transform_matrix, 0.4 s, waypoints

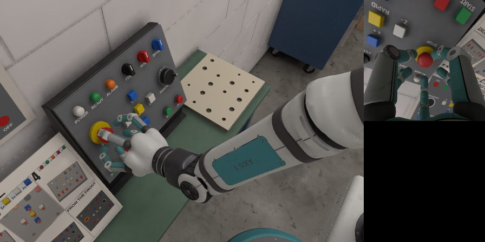R 649 136 235, 93 0 -38, 17 89 42, 54, tips 0 -35 147, 33 -11 147, 21 28 147, -21 28 147, -33 -11 147. Base. Camera 335 341 831, 31 -47 -83, -81 -59 4
matrix: -0.338 0.169 0.926 0.649 0.449 0.894 0.001 0.136 -0.827 0.416 -0.378 0.235; gripper: 0.054; thumb: 0.000 -0.035 0.147; index: 0.033 -0.011 0.147; middle: 0.021 0.028 0.147; ring: -0.021 0.028 0.147; little: -0.033 -0.011 0.147
base: 0.000 0.000 0.000

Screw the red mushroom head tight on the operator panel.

matrix: -0.339 0.170 0.925 0.591 0.449 0.894 0.000 0.118 -0.827 0.415 -0.379 0.259; gripper: 0.088; thumb: 0.000 -0.053 0.147; index: 0.051 -0.017 0.147; middle: 0.032 0.043 0.147; ring: -0.031 0.043 0.147; little: -0.051 -0.017 0.147
